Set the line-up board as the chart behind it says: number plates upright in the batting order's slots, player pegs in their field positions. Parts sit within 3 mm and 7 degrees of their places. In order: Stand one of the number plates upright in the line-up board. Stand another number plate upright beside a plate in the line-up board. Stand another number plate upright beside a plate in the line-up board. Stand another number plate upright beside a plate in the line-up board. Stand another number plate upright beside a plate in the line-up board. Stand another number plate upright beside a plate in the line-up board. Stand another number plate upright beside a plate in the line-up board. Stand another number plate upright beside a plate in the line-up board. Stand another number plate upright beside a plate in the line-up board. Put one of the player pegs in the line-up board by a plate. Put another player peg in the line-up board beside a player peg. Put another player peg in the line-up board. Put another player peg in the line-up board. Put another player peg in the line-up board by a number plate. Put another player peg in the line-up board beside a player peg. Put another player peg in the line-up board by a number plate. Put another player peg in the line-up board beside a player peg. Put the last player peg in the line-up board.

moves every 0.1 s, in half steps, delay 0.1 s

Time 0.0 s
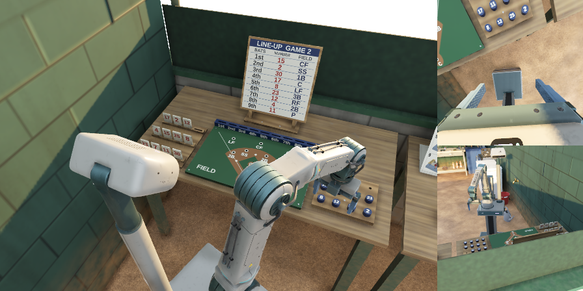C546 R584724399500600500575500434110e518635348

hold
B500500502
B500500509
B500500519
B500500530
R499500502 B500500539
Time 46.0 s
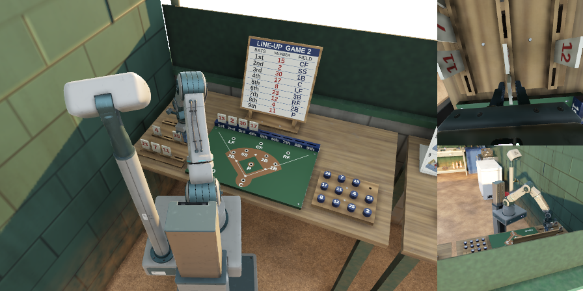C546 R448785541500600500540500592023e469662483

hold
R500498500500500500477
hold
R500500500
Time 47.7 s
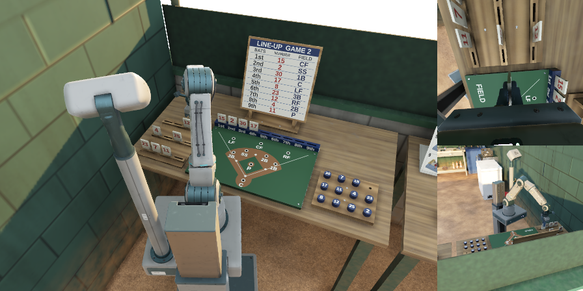C546 R465758540501600500539500592005e479649469

R618506493
R618504493
R617504495
R619506496
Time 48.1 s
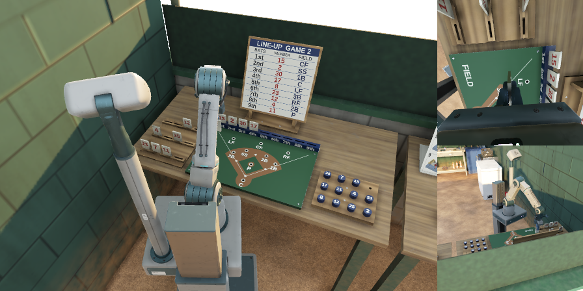C546 R489759539500600500540500592005e488649467

R619506496
R620508497
R619508503501502498500
R617512509
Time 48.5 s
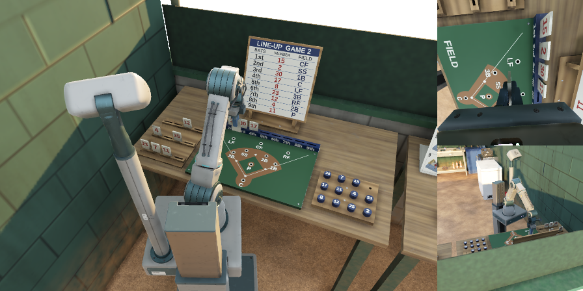C546 R512761538500600499540500592005e498651467

R614516517
R606524533
R594532550
R570542550
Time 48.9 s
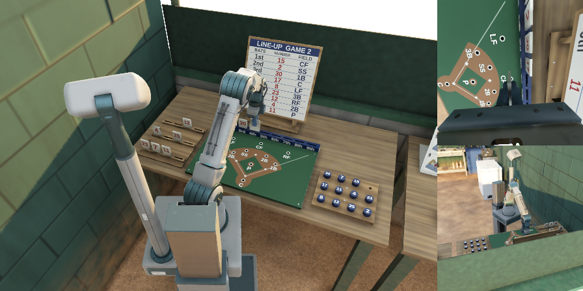C546 R535764541501600500540500592005e509658471

R548548540
R523542523
R507532512
R499516504
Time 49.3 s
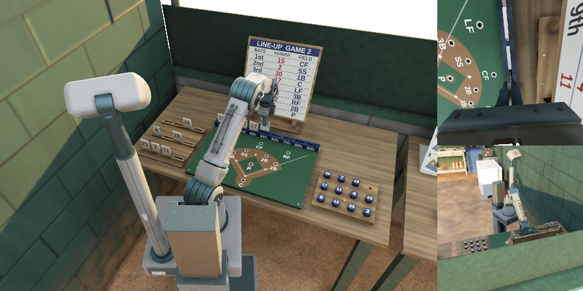C546 R546773549501600499540500592005e516670479

hold
hold
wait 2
R499502497501500503500
R499506497
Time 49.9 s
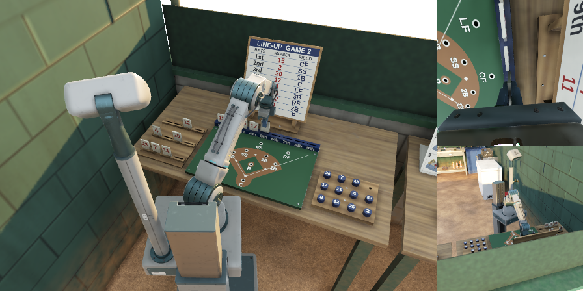C546 R546775550501600500540500592005e516671480

R499510497
R500512500
R500512500
R501512498
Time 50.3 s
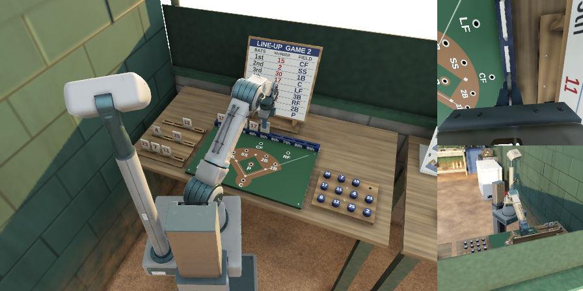C546 R546777550500600500540500592005e517672480

R500512500
R500512500
R500512500
R500512500
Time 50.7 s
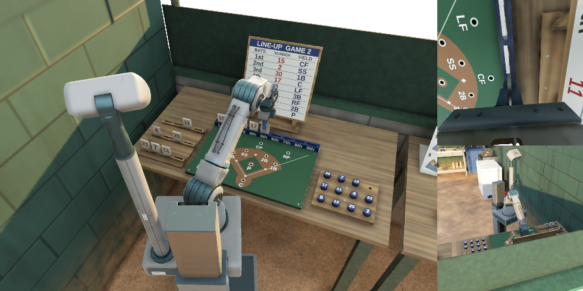C546 R546779550500600500540500592005e518673481

R500512500
R500510500
hold
hold
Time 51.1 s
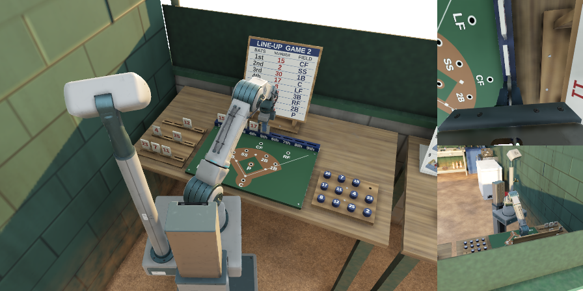C546 R546781550500600500540500592005e518674481

R500502500500500500521
hold
hold
hold
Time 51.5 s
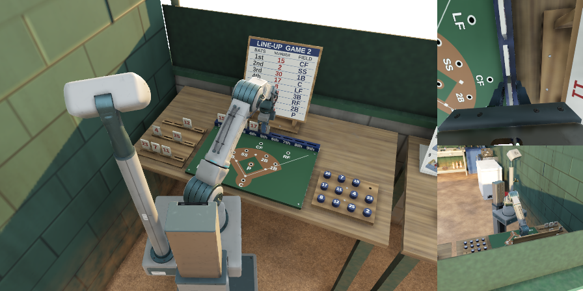C546 R546781550500600500540500592026e518674481

R500492500
R500478500
R498454499
R496426499
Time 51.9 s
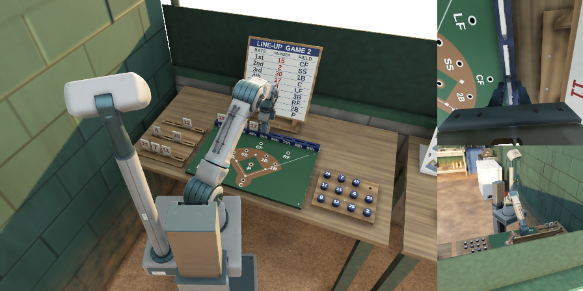C546 R546780550500600500540500592026e518673481

R471422497
R431446492
R396478490
R383496488
